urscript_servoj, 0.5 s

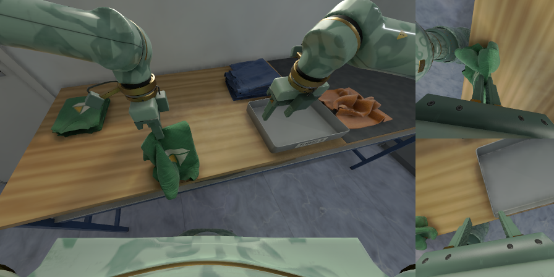R joints 108 51 -89 121 -126 109 25, 454 -205 175, 17 1 -99, 18 -98 2, 60. L joints 131 35 -118 120 139 -84 22, 392 133 166, -9 -3 -100, 97 24 -9, 6. Torso joints 288. Base. Head 0 55. Camera 158 0 472, 57 0 -82, 0 -100 0
servoj([1.8821, 0.8968, -1.5605, 2.1191, -2.1966, 1.9002, 0.4337]) # right
rq_move(116) # right
servoj([2.2920, 0.6081, -2.0533, 2.0988, 2.4280, -1.4632, 0.3812]) # left
rq_move(240) # left
set_torso([0.288])
set_base([0.000, 0.000, 0.0000])
set_head([-0.0005, 0.9608])

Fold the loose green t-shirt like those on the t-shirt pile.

servoj([2.1405, 0.5901, -2.0716, 1.9169, 2.3937, -1.4694, 0.2470]) # left
rq_move(243) # left
set_base([0.000, 0.000, 0.0005])
